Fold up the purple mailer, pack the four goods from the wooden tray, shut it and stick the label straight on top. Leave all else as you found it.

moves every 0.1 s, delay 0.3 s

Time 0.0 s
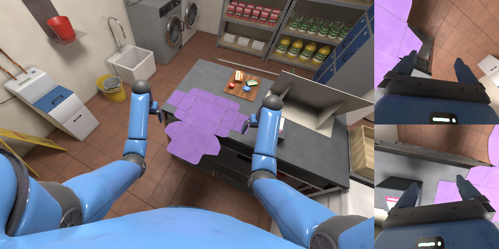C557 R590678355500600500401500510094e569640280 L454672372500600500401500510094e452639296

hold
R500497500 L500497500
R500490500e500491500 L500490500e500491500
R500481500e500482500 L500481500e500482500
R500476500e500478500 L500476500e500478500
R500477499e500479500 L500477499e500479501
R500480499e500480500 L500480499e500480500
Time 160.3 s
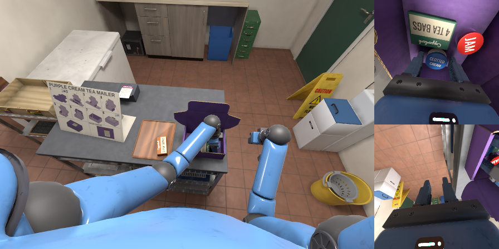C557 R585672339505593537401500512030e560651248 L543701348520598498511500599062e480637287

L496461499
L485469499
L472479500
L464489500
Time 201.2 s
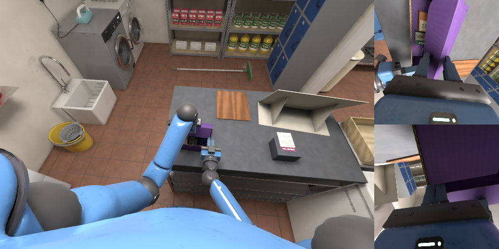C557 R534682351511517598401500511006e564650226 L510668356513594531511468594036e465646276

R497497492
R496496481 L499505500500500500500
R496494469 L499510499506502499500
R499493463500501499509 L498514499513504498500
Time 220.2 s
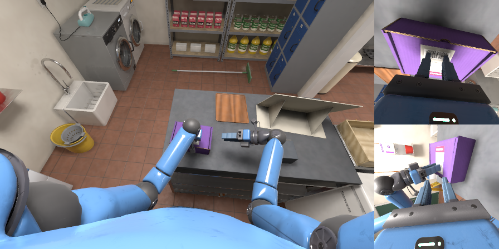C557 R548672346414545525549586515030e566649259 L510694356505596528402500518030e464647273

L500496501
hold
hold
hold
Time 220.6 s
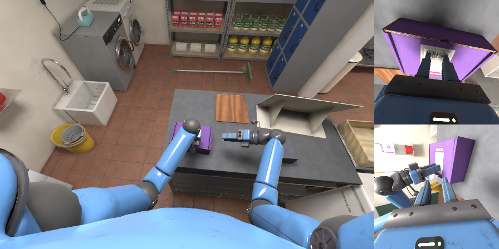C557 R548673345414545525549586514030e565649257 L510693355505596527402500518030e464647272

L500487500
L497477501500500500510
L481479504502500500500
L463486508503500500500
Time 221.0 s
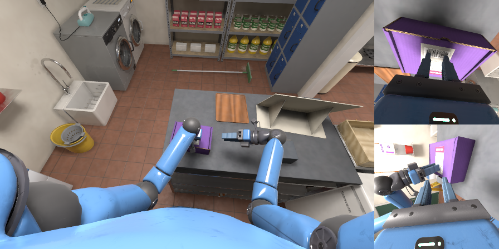C557 R548673345414545525549586515030e566649258 L510692355505596527402500518030e464647273

L454490509504500499500
L453491509504500499500
L454493508504500500500
L455494508504500500500
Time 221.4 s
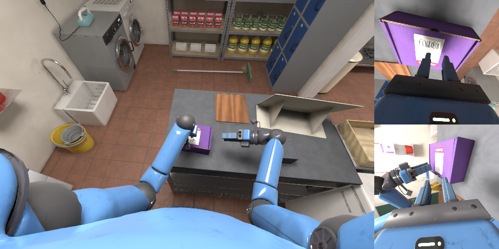C557 R548673345414545525549586514030e565649258 L499684357506595530402500519035e459648270

L454495508504500499500
L454497507504500499500
L454497507505499500500
L454497506505499500500
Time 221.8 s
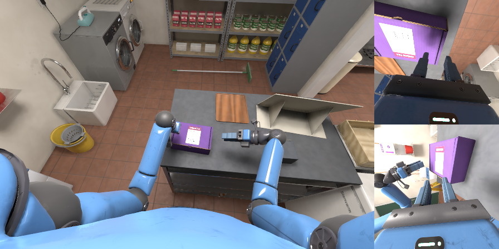C557 R548673345414545525549586515030e566649258 L479681361507593536402500519040e454650266

L459498505504500500500
L468498505504500500500
L483499503
hold
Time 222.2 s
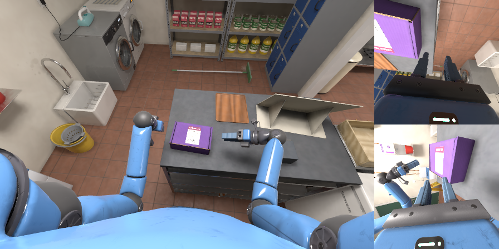C557 R548673345414545525549586515030e566649258 L459680364508590542402500518040e450650263

hold
hold
hold
hold
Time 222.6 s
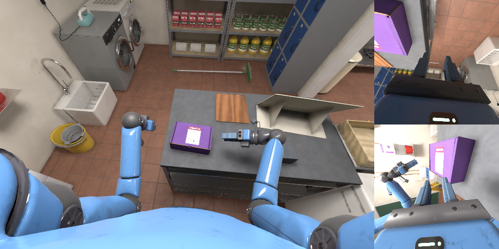C557 R548673345414545525549586514030e566649258 L452679365508589544402500519040e450650263

hold
hold
hold
hold
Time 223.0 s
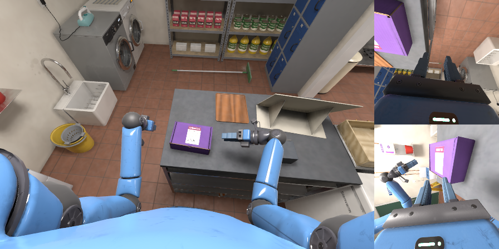C557 R548673345414545525549586515030e566649258 L452679365508589544402500518040e450650263

hold
hold
L499499500
hold
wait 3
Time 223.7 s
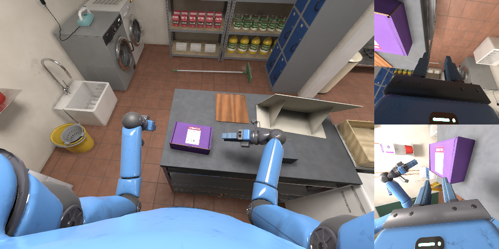C557 R548673345414545525549586514030e566649258 L452679365508589544402500518040e449650263

hold
hold
hold
hold
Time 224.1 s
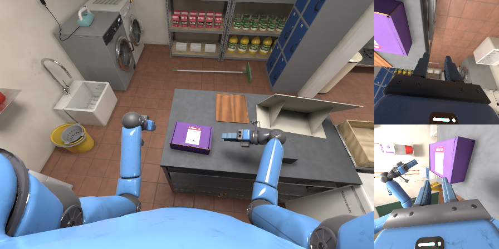C557 R548673345414545525549586514030e566649258 L452679365508589544402500518040e449650263

done
